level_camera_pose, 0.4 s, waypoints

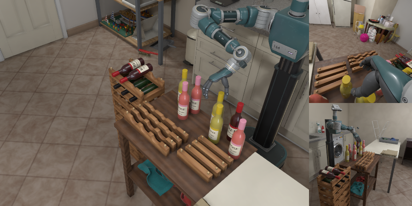R 282 879 1023, -3 91 -42, -100 -1 6, 73, tips 16 3 124, 21 91 125, 4 91 126, -13 92 121, -28 93 108. Base. Camera 1146, -1 67 74, 100 1 0
R571720506497591458400499506073t500500500i500500500m500500500r500500500l500500500 B500500500

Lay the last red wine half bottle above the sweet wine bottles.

R599714499503588453400501495073m501500500
